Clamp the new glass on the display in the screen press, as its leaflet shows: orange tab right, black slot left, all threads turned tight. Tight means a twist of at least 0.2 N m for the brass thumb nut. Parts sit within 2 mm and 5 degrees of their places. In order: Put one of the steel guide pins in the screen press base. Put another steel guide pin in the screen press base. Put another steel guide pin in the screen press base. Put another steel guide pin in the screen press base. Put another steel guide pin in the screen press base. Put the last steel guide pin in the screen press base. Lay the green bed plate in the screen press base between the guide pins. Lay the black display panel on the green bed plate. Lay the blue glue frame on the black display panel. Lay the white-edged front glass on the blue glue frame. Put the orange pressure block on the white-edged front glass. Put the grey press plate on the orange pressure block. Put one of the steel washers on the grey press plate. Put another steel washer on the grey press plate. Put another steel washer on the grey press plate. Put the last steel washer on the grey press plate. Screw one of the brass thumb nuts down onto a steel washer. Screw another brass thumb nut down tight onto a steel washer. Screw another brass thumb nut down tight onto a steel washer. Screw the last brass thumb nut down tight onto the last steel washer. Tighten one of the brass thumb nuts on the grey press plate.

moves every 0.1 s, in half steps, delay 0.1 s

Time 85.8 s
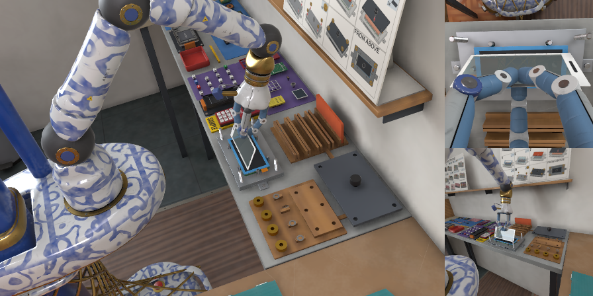C542 R478686471469595489524519595000t500492646i506502646m493504646e437581450

R491512497
R494508497t500506497i490495494m510493494
R496504499t500502499i496498498m504498498
Rt500499500i501500500m500501500
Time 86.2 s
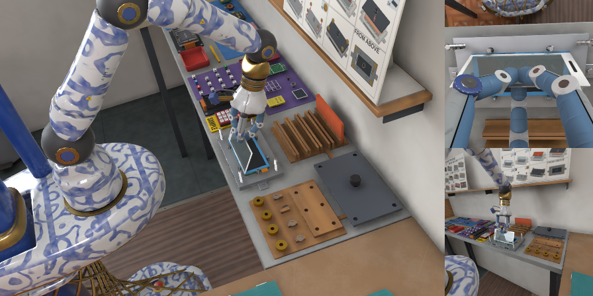C542 R476688471470595489525519595000t500492646i506502646m493504647e436580450

Rt500499500i501501500m499501500
Rt500498500i501501500m499501500
Rt500499500i501501500
hold
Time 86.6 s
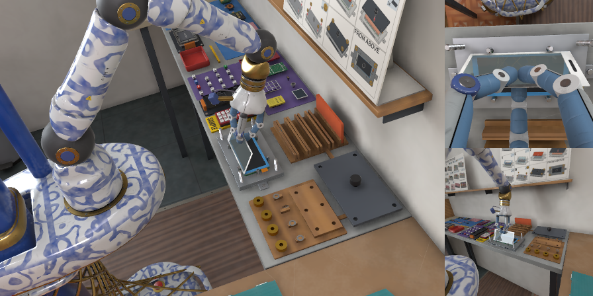C542 R476688471470595489525519595004t500489646i508503646m491505647e436580450

Rm500500499
Rt500499500i502501500m499501500
R496498499t500498500i502502500m498501500
R494498497501498501500t500499500i501501500
R496500499t500496500i504503500m496502500
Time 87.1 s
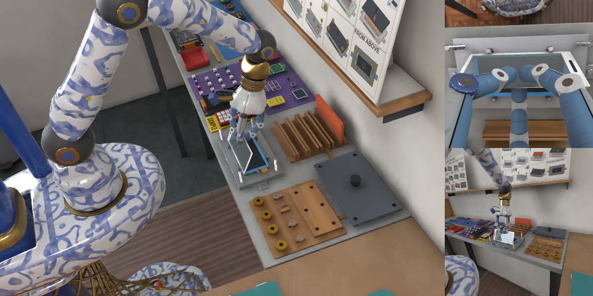C542 R476688471470595489525519595006t500488646i510504646m490506647e436580450

R503504500500498503500t500498500i503502500m498501499
R507508501t500494501i506505501m495503500
R509510503t500497501i503503501m497501500
R507512501501500501500t500493500i506504500m494503500
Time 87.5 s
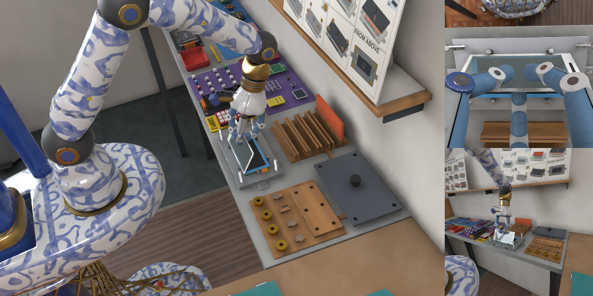C542 R476689471469594489524518595014t500485646i513507646m487508646e437581450

R507512501501498501500t500498500i502501500m498501500
R507512501501498501500t500494500i506504500m495503500
R504514501t500498500i502502500m498501500
R501516501t500493500i506504500m494504500
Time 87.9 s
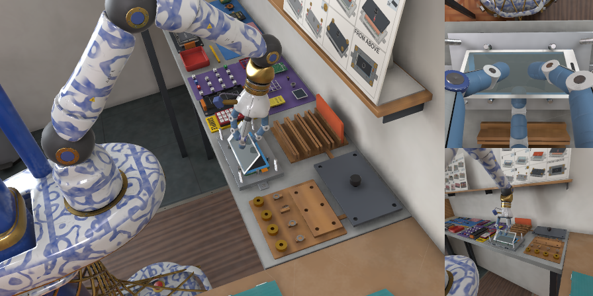C542 R478691471468594490523518596025t500479647i518510646m482510647e439583450

R501514501
R500508500
hold
hold
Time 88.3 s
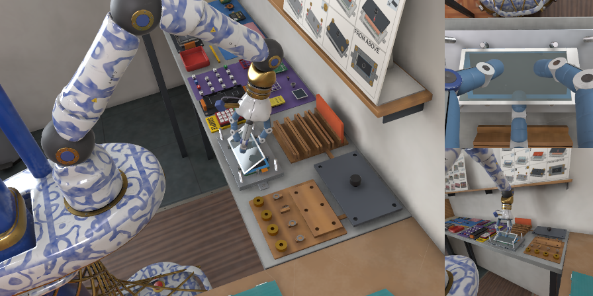C542 R478694471468594490522518596039t500473647i523514646m476514647e441584451

hold
R500504500t500497500i503501500m498501500
R499510499
R499512499t500496500i504502500m496502500
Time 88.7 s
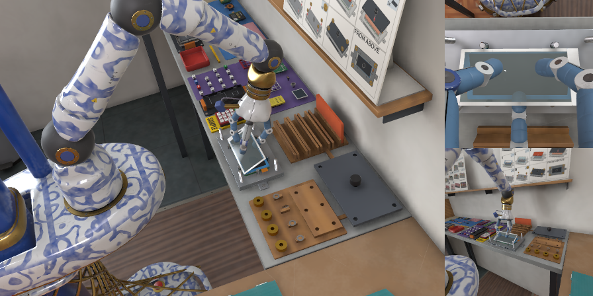C542 R478695471468594490523518596042t500471647i525514646m475515647e441584451

R500510500t500497500
R509504503
R516500504
R517500505
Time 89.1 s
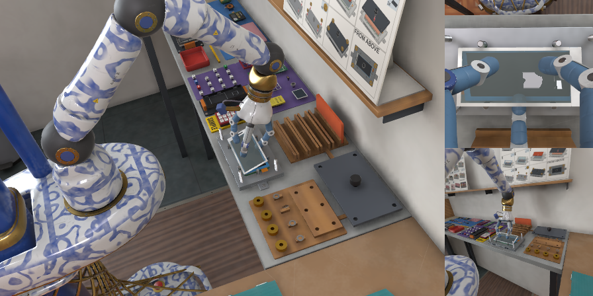C542 R479696471468594490523518596049t500467647i528516647m472517647e442586451

R513500504
R510500504
R509502503
R507504501
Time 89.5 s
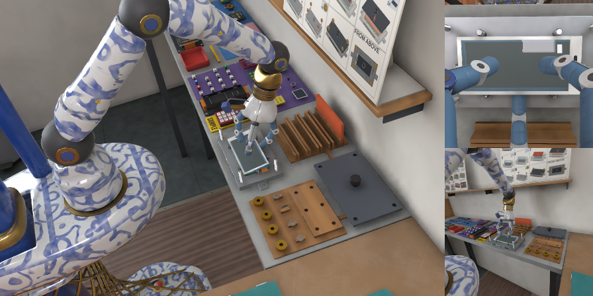C542 R482696472468594490522518596049t500467647i528516647m472517647e444587451

R507506501
hold
hold
hold
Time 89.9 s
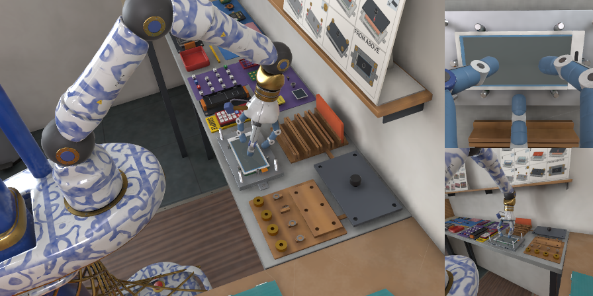C542 R483698472468594490522518596049t500467647i528516647m472517647e445589452

R504472501t500503500i498499500m503498500
R510444504t500509500i493496500m508495500
R517430505504500490500t500512500i490494500m511494500
R526432508505500480500t500508500i492496500m507496500
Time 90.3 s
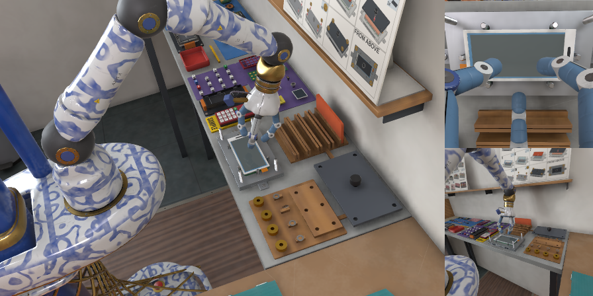C542 R484690473469595490523517596039t500473647i525514647m476514647e443587451

R530448509507500471500t500504498i495497498m506497498
R530470509510500469500t500502500i498499500m502499500
R529484507510500466500t500501500i498499500m502499500
R529490507510500466500t500505499i494497498m506496498
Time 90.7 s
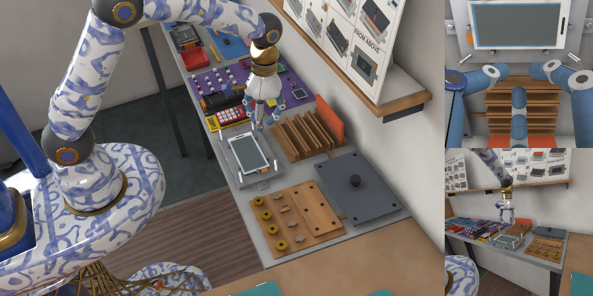C542 R491681475489599497525506597025t500480646i518510646m483510646e434579449

R529494510510500466500t500501500i499500500m501499500
R534496510509500464500t500502499i498499499m503498499
R541498511509500464500t500505498i494496497m506496497
R549500515510500466500t500501500i500499500m501500500
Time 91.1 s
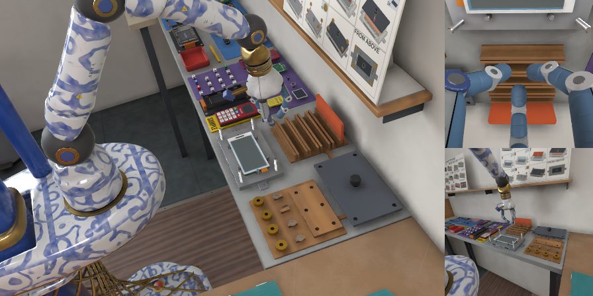C542 R499680477515599503525493597018t500482645i515509645m486508646e428574448

R566504520509500467500t500503499i497498499m504498498
R582510527509500467500t500496502i504503503m495503503
R589514531509500470500i503502502
R587514529508500474500
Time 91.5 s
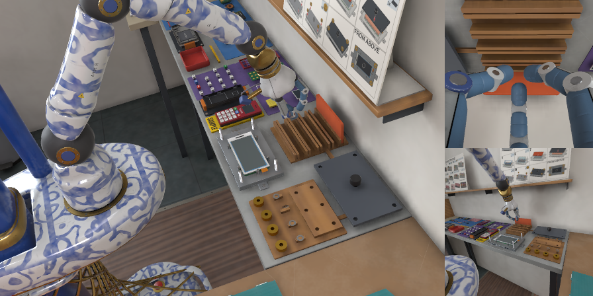C542 R514681483537592510522481596016t500483646i514508645m487508645e429575450

R570510522505500480500
R546508515504500484500m499500500
R521504506
hold
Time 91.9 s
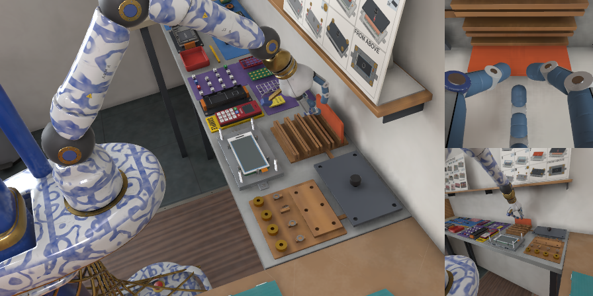C542 R528682487548587513519475595021t500481647i516509646m484509647e436581453

hold
hold
R516512504
R531526507
R533532509
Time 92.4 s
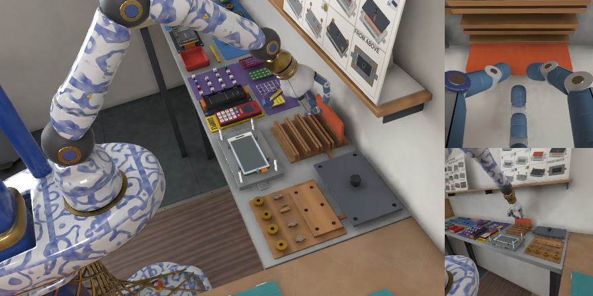C542 R529683487549586513519475595021t500481647i516509646m484509647e437582454

R521528506
R509522503
R503518500t500503500i498499500m503499500
R500510500t500505500i496498500m505497500
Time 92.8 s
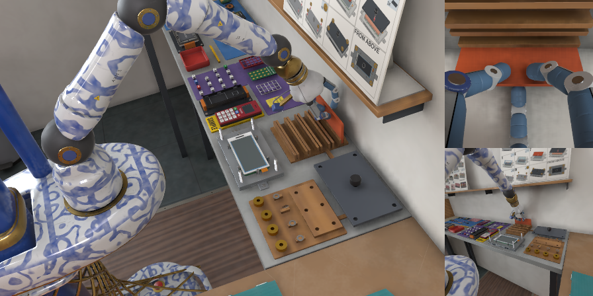C542 R534690489548587513519475595021t500481647i516509646m484509647e443587456

R501506501t500505500
Rt500505500i496498500m501500499
Rt500505500i495498500
Rt500505500i495498500
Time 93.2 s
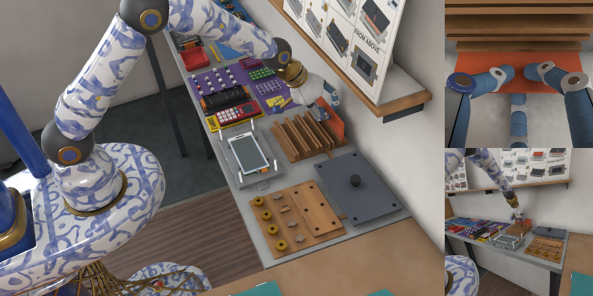C542 R534691489548586513519475595015t500486647i514507647m485508648e443588456

Rt500506499i494498499m501499499
R503500500t500507499i494498499
Rt500507499i494498499
Ri494498499
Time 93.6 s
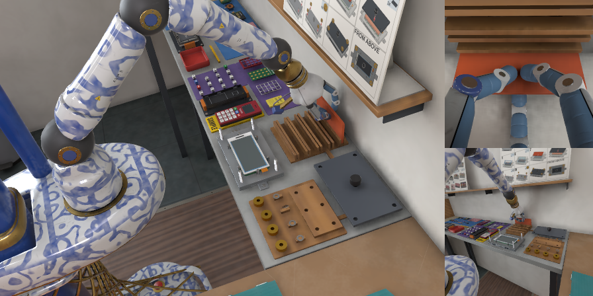C542 R534691489548587513519475595011t500489648i510504647m483510648e443588456

R504498501t500505497i496499498m505497498
R503488503t500509495i491497495m510493495
R501478501t500513493i487494491m515490492
R497468500t500513493i486494491m516490491
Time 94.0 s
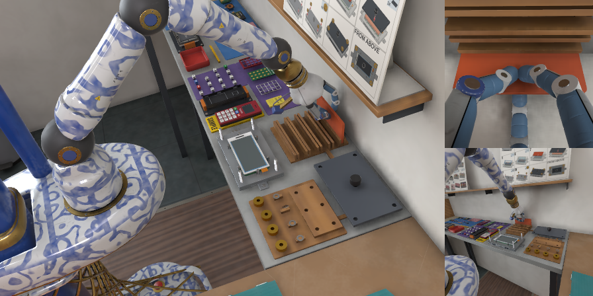C542 R534691489548587513520475595008t500491648i508502647m484510648e443588456

R491462497500500500500
R470452491499500504500
R446446485496500513500
R431460480494500524500t500510494i489495493m510493494
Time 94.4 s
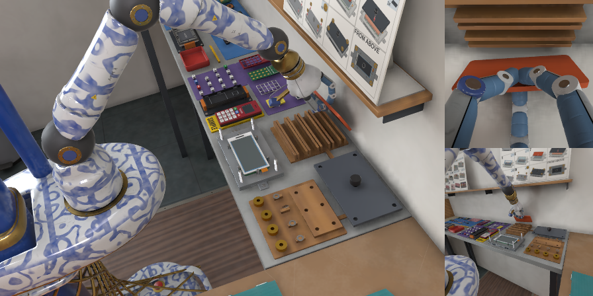C542 R531683488547587512520476595003t500493647i506503645m488508646e439583454

R433480478493500531500t500511494i488494492m511492493
R434490477491500536500
R433492478491500536500
R433494478491500536500
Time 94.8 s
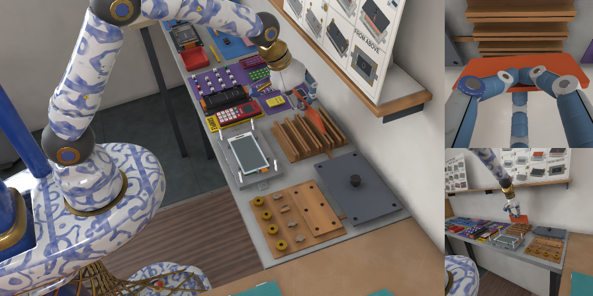C542 R516678483529595508524485596002t500494646i506503645m488508645e433578450

R434496480489498536500
R434496480489498536500
R434498480491500536500
R436506478490500537500
